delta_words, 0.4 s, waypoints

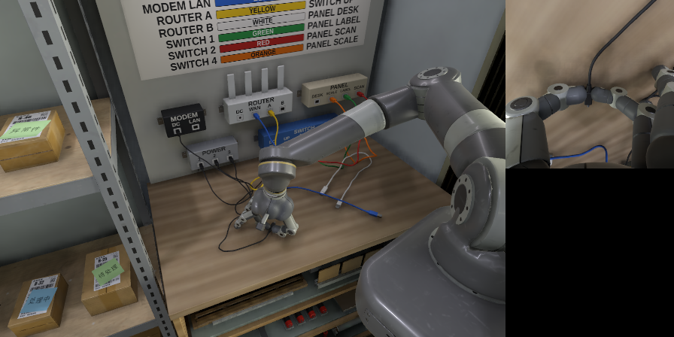R 25 701 647, -5 98 17, -89 -13 44, 5, tips 0 -16 157, 30 97 176, 0 12 160, -30 95 176. Base. Camera 711, -2 59 81, 100 4 0

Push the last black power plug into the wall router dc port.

R down 3 tipright 1 close 5t500505496i500513492m500491492r500517491 B500500500
